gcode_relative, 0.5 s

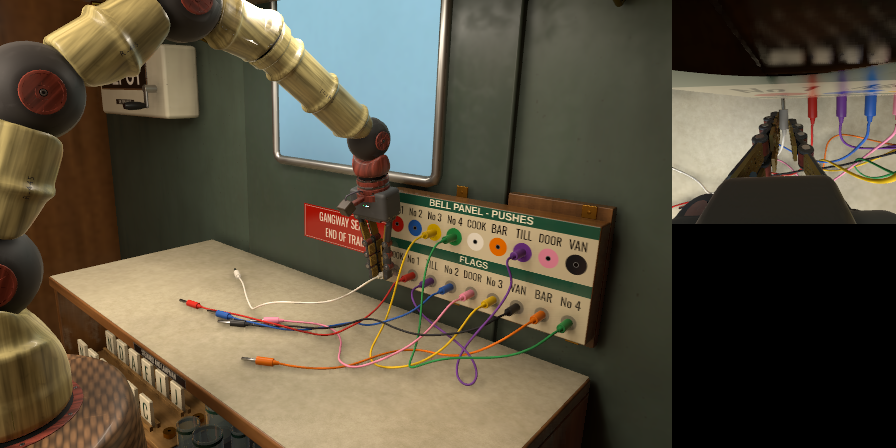R 699 173 122, 18 6 -98, 34 -94 0, 14. Base. Camera 156 -710 486, 43 87 -25, 90 -44 1

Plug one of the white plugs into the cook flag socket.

G91 G1 X18.3 Y7.0 Z1.1 A0.0 B0.0 C0.0 S0.0
